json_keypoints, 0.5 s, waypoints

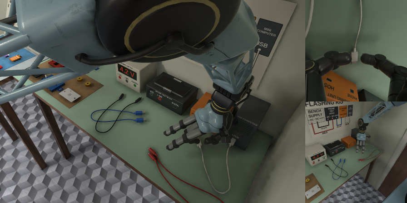R 709 -264 33, -10 8 -99, -78 62 13, 16, tips 0 -21 158, 30 124 157, 0 19 160, -30 125 157. Camera 248 -457 676, 52 50 -69, 71 -70 3
{"arm": {"points": [721.1, -273.7, 151.9, 722.8, -275.0, 30.6, 694.6, -252.6, 35.4], "thumb": [0.0, -20.8, 157.6], "index": [30.3, 124.3, 156.6], "middle": [0.0, 18.9, 160.0], "ring": [-30.3, 124.6, 157.0]}}

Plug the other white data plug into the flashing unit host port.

{"arm": {"points": [721.2, -275.0, 123.1, 722.6, -276.1, 1.8, 694.5, -254.1, 6.6], "thumb": [0.0, -21.0, 157.5], "index": [30.3, 124.4, 156.5], "middle": [0.0, 18.4, 159.9], "ring": [-30.3, 124.8, 156.8]}}
